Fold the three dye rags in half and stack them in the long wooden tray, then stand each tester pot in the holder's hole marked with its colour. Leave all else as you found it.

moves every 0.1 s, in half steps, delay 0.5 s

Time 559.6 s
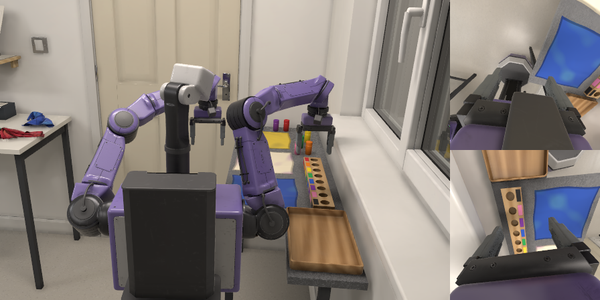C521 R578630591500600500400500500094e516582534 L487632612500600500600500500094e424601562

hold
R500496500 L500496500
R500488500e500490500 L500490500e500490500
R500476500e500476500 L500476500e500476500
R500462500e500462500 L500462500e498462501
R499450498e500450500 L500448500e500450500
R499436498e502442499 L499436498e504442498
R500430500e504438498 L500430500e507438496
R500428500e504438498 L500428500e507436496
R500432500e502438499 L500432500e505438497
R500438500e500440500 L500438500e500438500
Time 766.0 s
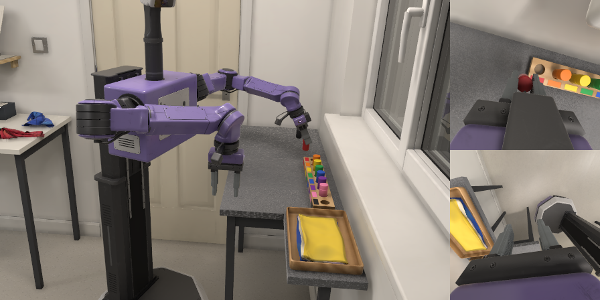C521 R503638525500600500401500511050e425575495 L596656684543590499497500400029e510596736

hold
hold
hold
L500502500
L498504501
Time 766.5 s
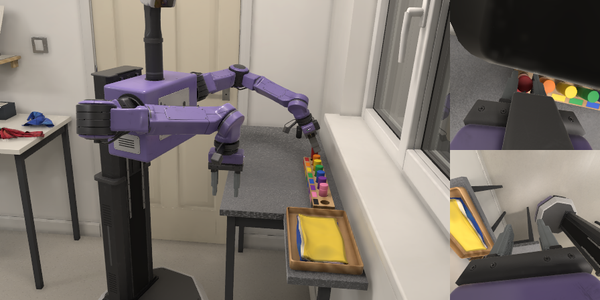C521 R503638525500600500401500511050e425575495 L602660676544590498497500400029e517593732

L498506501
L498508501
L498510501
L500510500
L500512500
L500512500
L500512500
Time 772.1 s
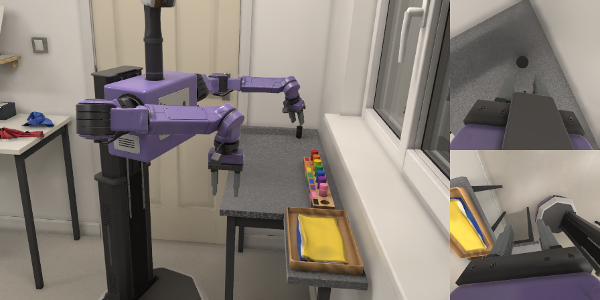C521 R503638525500600500401500511050e425575495 L596656763529590532574500432039e496605743

hold
L500500500500500500507
L500502500
L501506502
L503514505
L505524509
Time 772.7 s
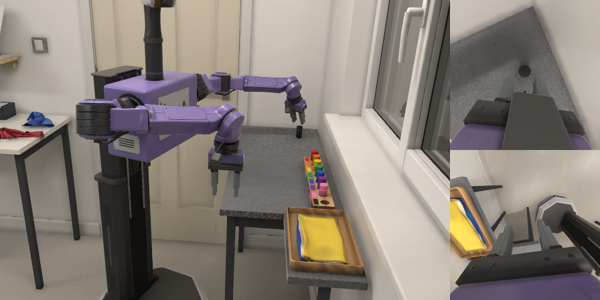C521 R503638525500600500401500511050e425575495 L597656766529590533575500434039e497604742

L506532511
L509536513
L509540513
L512540514
L511538512
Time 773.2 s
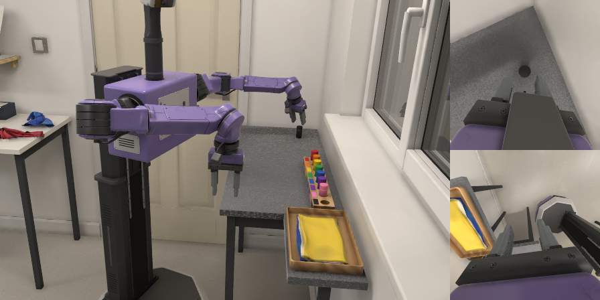C521 R503638525500600500401500511050e425575495 L597658766528590533575500434046e498604742

L508534511
L508526510
L504520507
hold
hold
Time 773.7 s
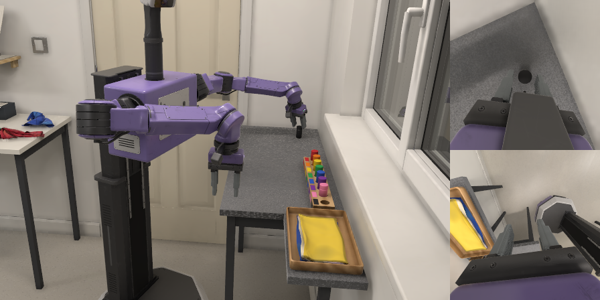C521 R503638525500600500401500511050e425575495 L599665769528590533576501434046e501603741

hold
hold
L500500500500500500496
hold
L500500500500500500496
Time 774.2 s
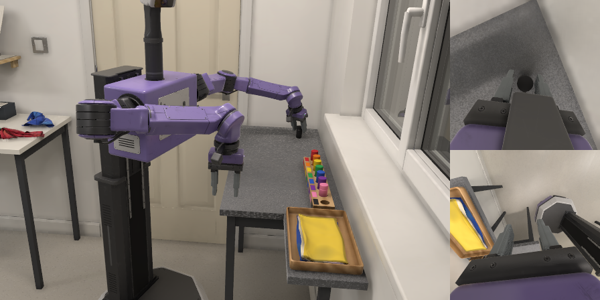C521 R503638525500600500401500511050e425575495 L600669770528590533575500434046e503602740

hold
L500500500500500500496
hold
L500500500500500500496
hold
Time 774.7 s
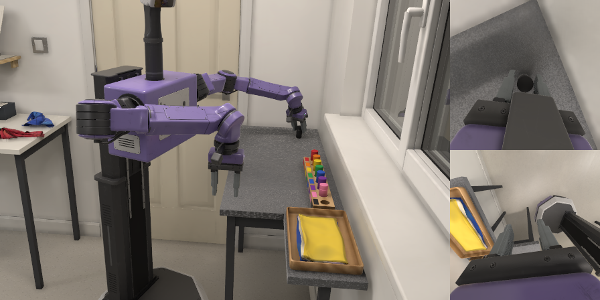C521 R503638525500600500401500511050e425575495 L600669770528590533575500434039e503602740

L500500500500500500496
hold
L500498500500500500496
hold
hold
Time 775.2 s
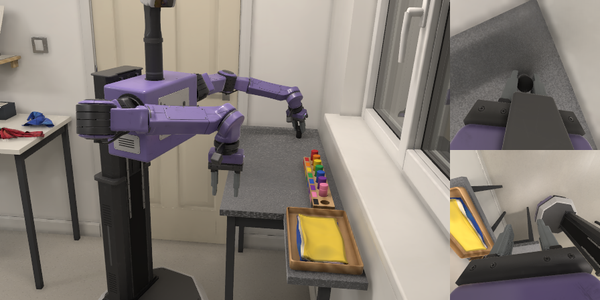C521 R503638525500600500401500511050e425575495 L600669770528590533575500434029e503602740

hold
L495490496
L492478490499502498500
L487456475499504498500
L480436459499508498500
L471432429500514500500
L464438401500520500500
L462456377500524500500
L462470364500526500500
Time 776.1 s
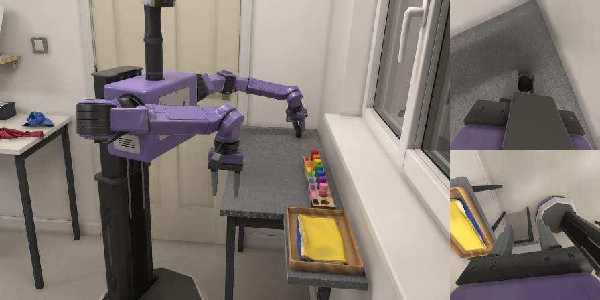C521 R503638525500600500401500511050e425575495 L599667769529590533575500434029e501603741

L464482355500526500500
L465488353500526500500
L466488350498528501500
L465488348499530503500
L465490348499530503500
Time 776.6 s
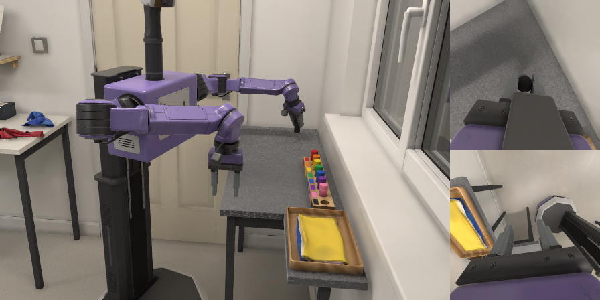C521 R503638525500600500401500511050e425575495 L593657752533590529567499426029e492606744

L462492347499530503500
L462494347500530500500
L460494348498532501500
L460496348498532501500
L459496349498532501500
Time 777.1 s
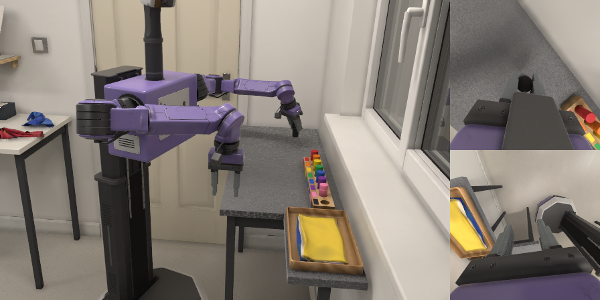C521 R503638525500600500401500511050e425575495 L587654722538590523551500414029e489607745

L459498349498532501500
L460498351500532500500
L461500350500532500500
L461500350500532500500
L463500349498532501500
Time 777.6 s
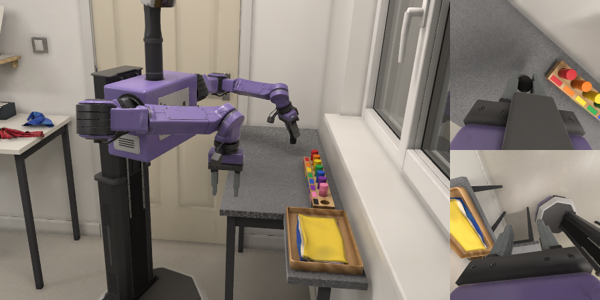C521 R503638525500600500401500511050e425575495 L580653694542590515533500406029e494604743

L466500350498532501500
L468500349498532501500
L469502348500530500500
L473504346500530500500
L477504346498530501500
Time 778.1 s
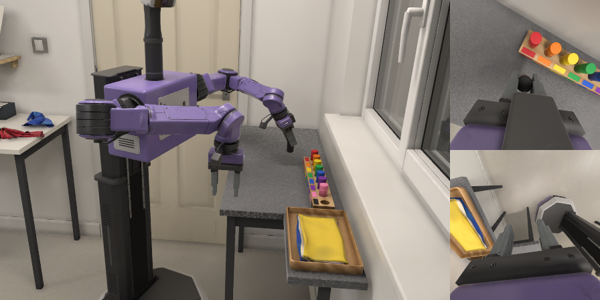C521 R503638525500600500401500511050e425575495 L573653669544590507516500401029e508597738

L482504346498530501500
L486504346498530501500e576472376
L495504345498528501500e568480374
L502504346498526501500e559488370
L514502346497526499500e549496368
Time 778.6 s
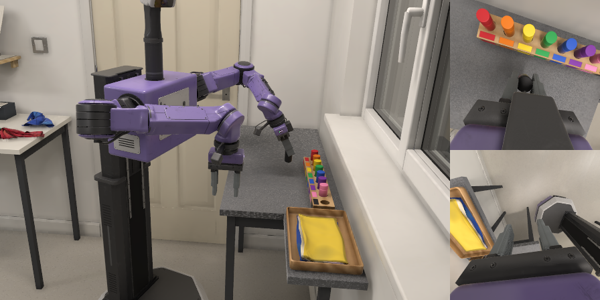C521 R503638525500600500401500511050e425575495 L568653641544590499497501400029e526587722

L526502347497524499500
L543502353497520499500
L561502362497516499500
L581504374
L596506388
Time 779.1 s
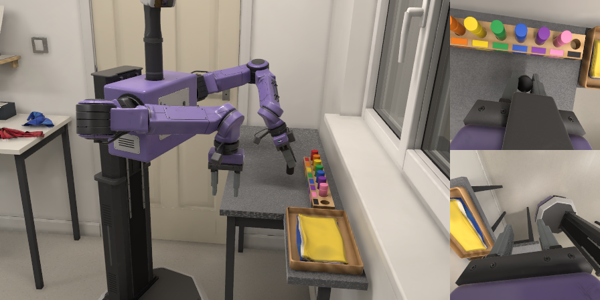C521 R503638525500600500401500511050e425575495 L568654611543590491478501402029e539582699

L602512408
L598520426
L577526449
L551528468
L528522485
